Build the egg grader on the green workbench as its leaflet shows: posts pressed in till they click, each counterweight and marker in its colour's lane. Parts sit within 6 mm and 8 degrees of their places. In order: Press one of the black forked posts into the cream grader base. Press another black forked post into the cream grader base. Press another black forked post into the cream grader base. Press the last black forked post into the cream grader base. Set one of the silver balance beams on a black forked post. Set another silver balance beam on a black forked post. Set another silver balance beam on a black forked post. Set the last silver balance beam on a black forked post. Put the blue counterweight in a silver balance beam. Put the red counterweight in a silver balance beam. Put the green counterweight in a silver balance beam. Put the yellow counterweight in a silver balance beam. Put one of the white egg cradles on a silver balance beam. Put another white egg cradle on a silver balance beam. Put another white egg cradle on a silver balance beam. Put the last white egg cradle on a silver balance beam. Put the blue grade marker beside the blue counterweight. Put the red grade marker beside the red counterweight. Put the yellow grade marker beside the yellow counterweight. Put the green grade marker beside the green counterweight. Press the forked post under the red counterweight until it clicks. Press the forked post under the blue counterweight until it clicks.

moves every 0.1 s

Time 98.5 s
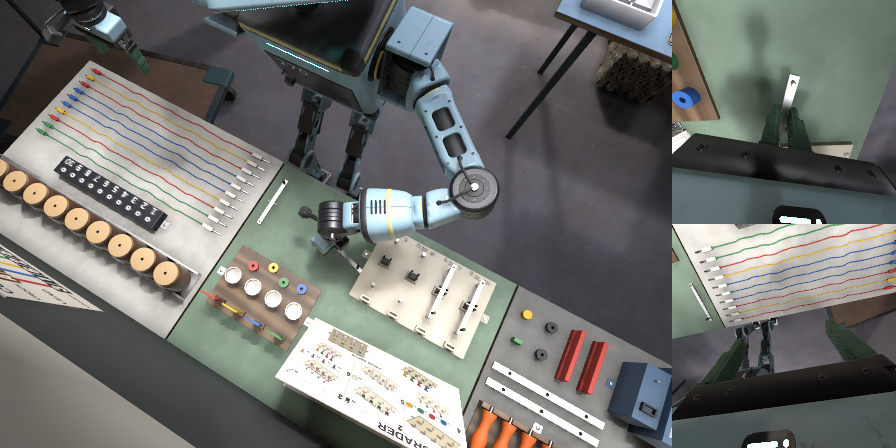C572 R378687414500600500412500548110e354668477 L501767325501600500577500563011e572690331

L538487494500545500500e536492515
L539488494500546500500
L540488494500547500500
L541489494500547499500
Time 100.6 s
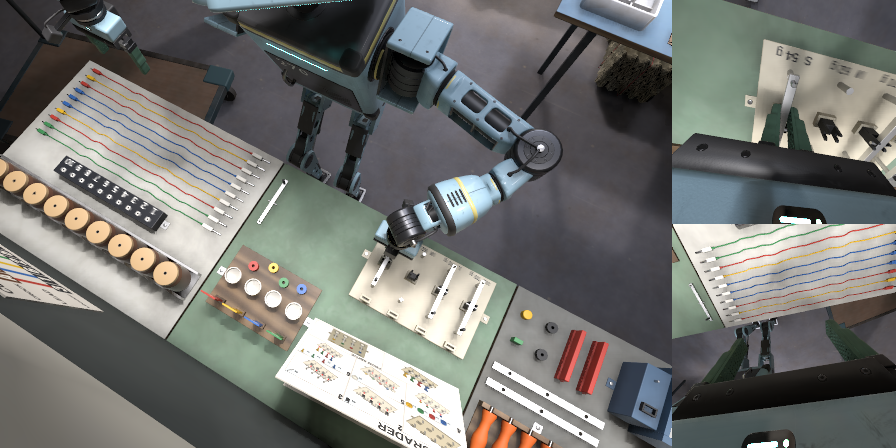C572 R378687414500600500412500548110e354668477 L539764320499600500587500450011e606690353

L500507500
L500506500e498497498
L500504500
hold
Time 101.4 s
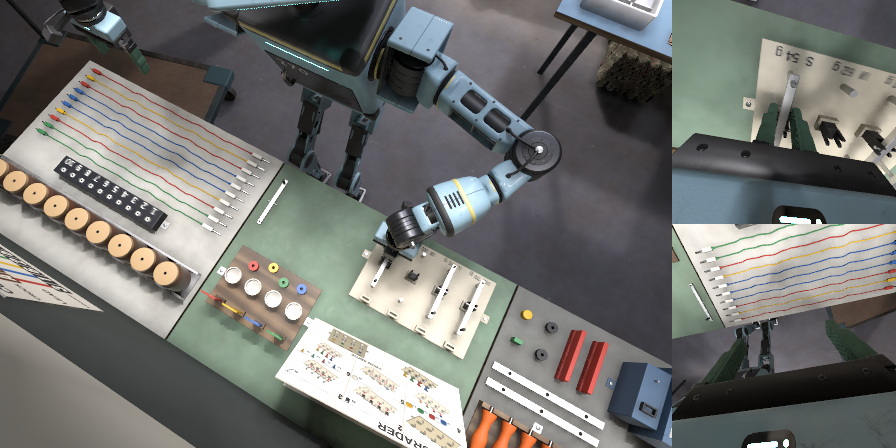C572 R378687414500600500412500548110e354668478 L539766320499600500587500450026e606690353

hold
hold
L500498500
L498490502
L492481505
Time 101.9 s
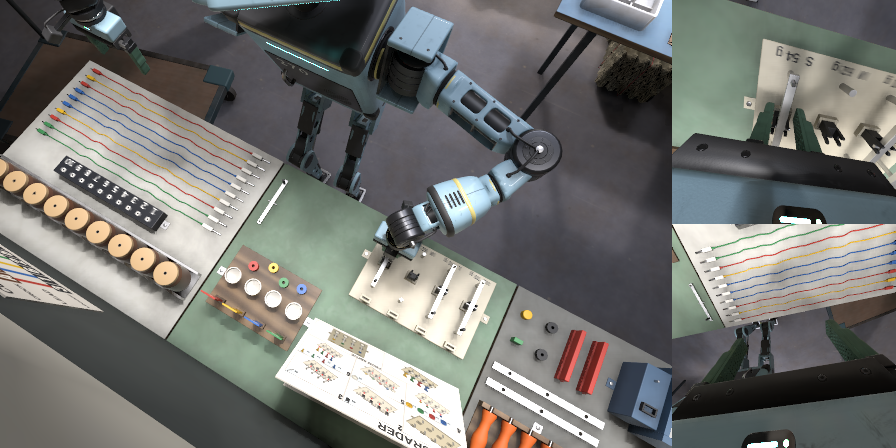C572 R378687414500600500412500548110e354668478 L538764320499600500587500450028e606690353

L477479513
L461482521500500500503
L450489527
L446495530501500499500e458491467
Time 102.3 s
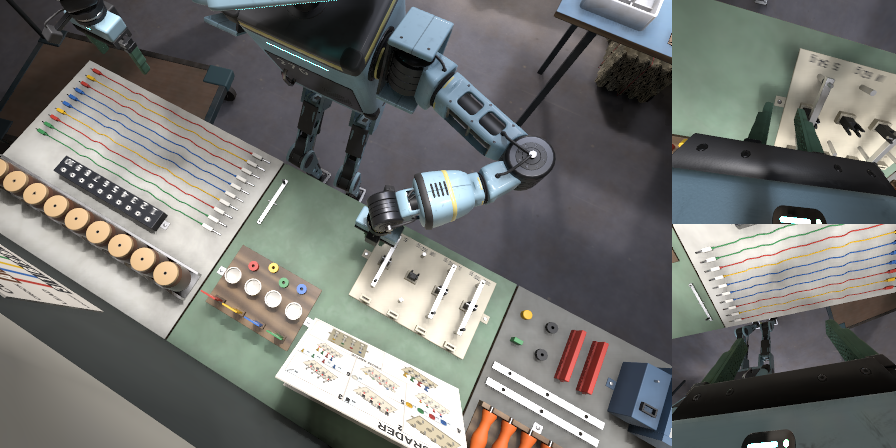C572 R378687414500600500412500548110e354668477 L524757328500600499587500450031e598688346

L445499531e452491467
L445500531e447494470
L445502532e442496473
L446504531e439499478
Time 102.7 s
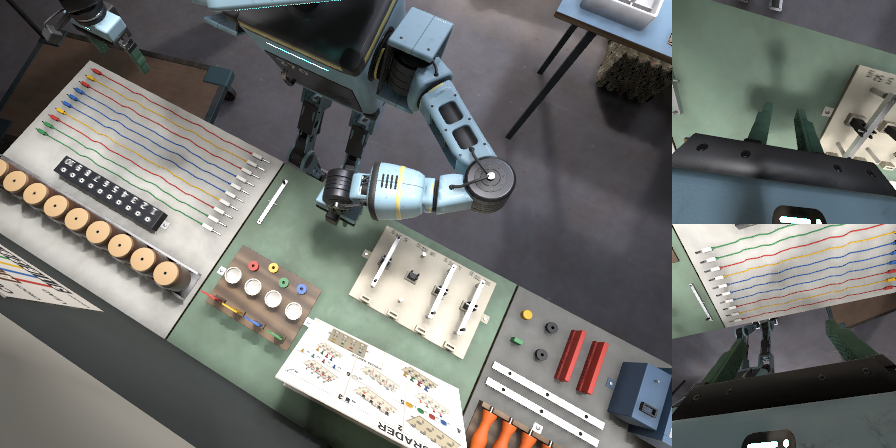C572 R378687414500600500412500548110e354668477 L500757342501600500587499450031e574685332

L445504531e436501483
L444505531e432503489
L446508531e434506494
L446508530e435507500
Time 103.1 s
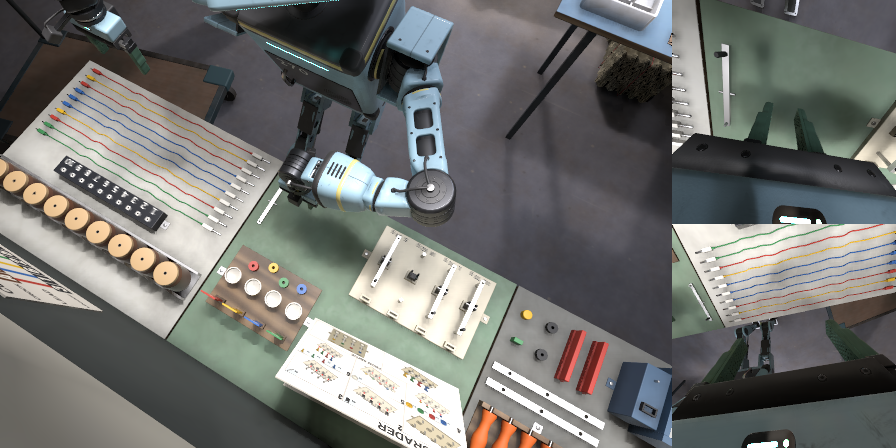C572 R378687414500600500412500548110e354668477 L476759355501600500587499450031e545686327

L451511528e441510505
L456513525e448511509
L468516519
L481515511
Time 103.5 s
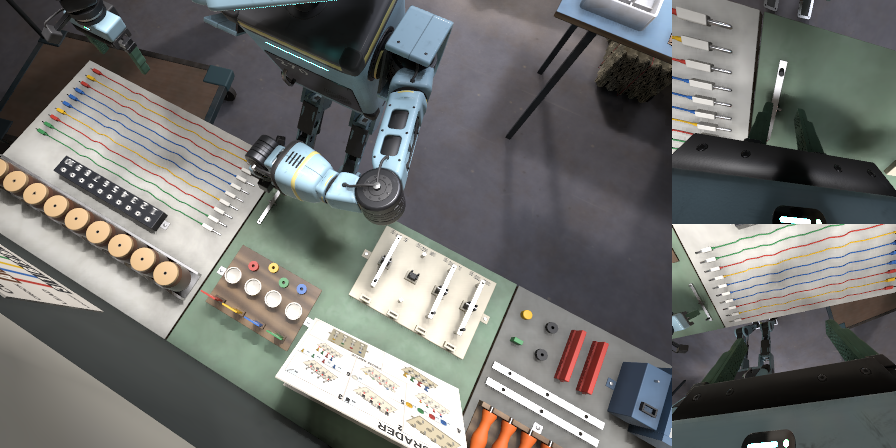C572 R378687414500600500412500548110e354668477 L458765366501600499587499450031e523690330

L492510504
hold
L500500500
L500500500
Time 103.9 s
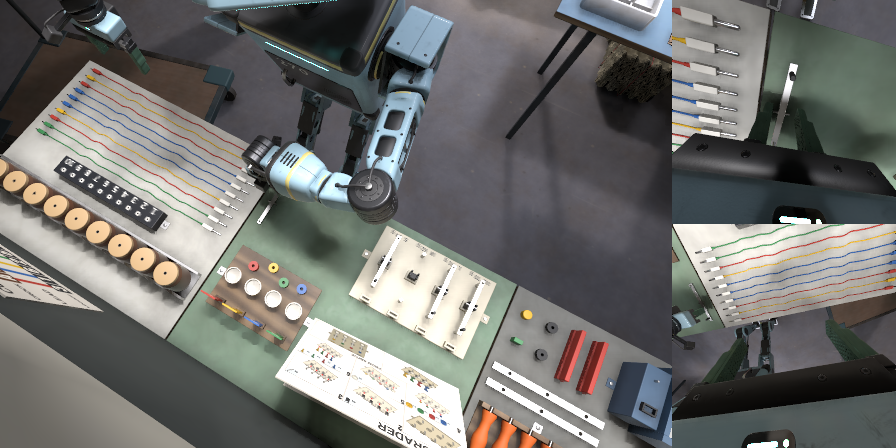C572 R378687414500600500412500548110e354668477 L456767367500600499587499450031e520692330

L500502500
L501509500501500499500
L502517499
L501520499501500499500
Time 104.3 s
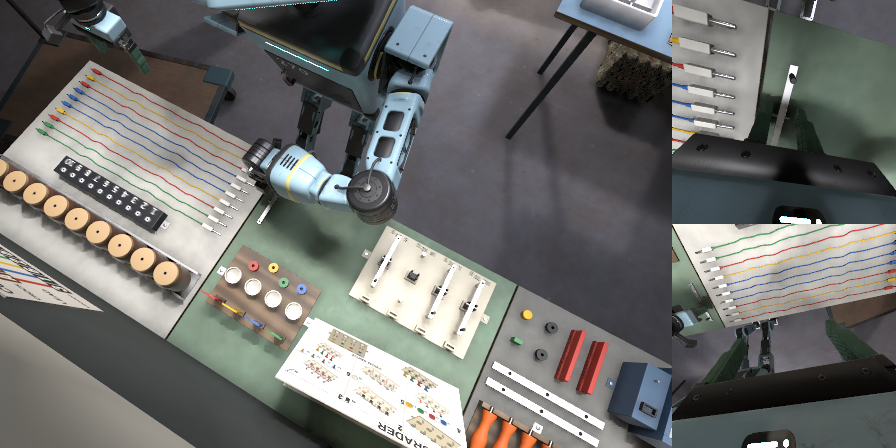C572 R378687414500600500412500548110e354668478 L456771367501600500587499450031e520695331

L501520500
L500516500
L500511500
L500506500
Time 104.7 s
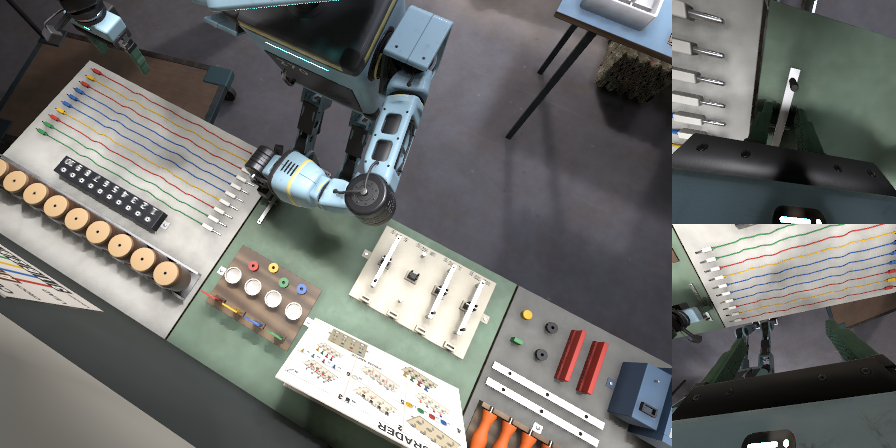C572 R378687414500600500412500548110e354668478 L456778367502600501587499450031e520699331

L500503500500500500469
hold
hold
hold
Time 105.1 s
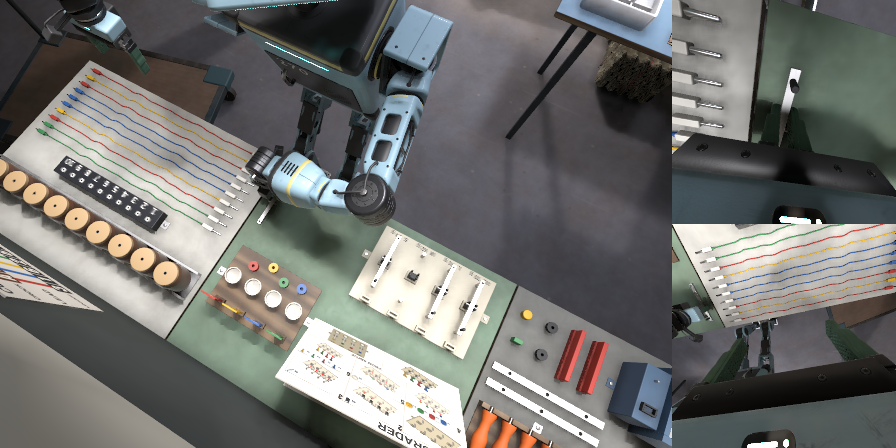C572 R378687414500600500412500548110e354668478 L456779367502600501587499450012e519700331

L501498500
L503487498
L508476494500498500500e511482495
L520470485500491500500e526477491
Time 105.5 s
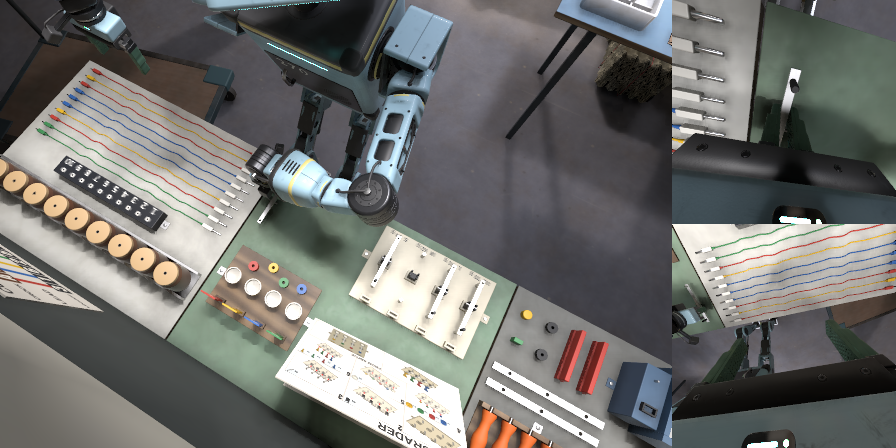C572 R378687414500600500412500548110e354668478 L457774366502600501587499451011e522696330

L532470476500482500500
L540475470500470500500
L544480468500459499500
L543485469500454499500e554490499
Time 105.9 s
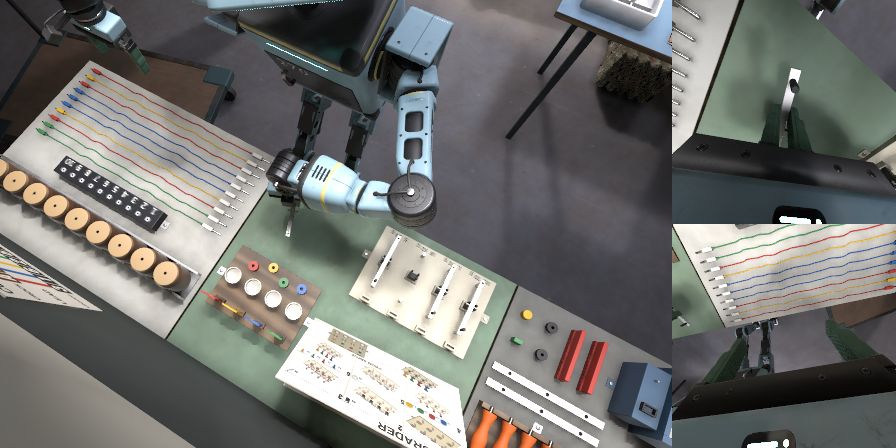C572 R378687414500600500412501548110e354668477 L471764355501600501599499484011e543689327

L541487469499452499500e551490503
L541489469499451499500e550493507
L542490469500451499500e550495510
L542491470500452499500e547498512
